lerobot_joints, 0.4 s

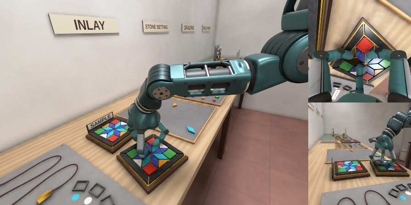R joints -49 0 87 -26 -56 -137, 338 238 24, 0 -1 -100, -97 -26 1, 35, tips 0 -25 136, 23 13 137, -22 13 137. Torso joints 811. Base. Camera 12 416 352, 76 -50 -41, -57 -82 -5
{"j1.pos": -49.4, "j2.pos": -0.3, "j3.pos": 87.4, "j4.pos": -26.3, "j5.pos": -55.8, "j6.pos": -137.2, "grip.pos": 23, "thumb_x.pos": 0.0, "thumb_y.pos": -25.3, "thumb_z.pos": 136.1, "index_x.pos": 22.8, "index_y.pos": 13.1, "index_z.pos": 136.5, "middle_x.pos": -21.9, "middle_y.pos": 12.7, "middle_z.pos": 136.8, "t1.pos": 811.1, "forward.pos": 0.0, "left.pos": 0.0, "turn_left.pos": 0.0}

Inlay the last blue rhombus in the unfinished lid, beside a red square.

{"j1.pos": -49.4, "j2.pos": -0.5, "j3.pos": 88.7, "j4.pos": -26.0, "j5.pos": -56.8, "j6.pos": -137.8, "grip.pos": 25, "thumb_x.pos": 0.0, "thumb_y.pos": -26.2, "thumb_z.pos": 136.1, "index_x.pos": 24.2, "index_y.pos": 13.5, "index_z.pos": 136.5, "middle_x.pos": -23.8, "middle_y.pos": 13.1, "middle_z.pos": 136.9, "t1.pos": 811.1, "forward.pos": 0.0, "left.pos": 0.0, "turn_left.pos": 0.0}
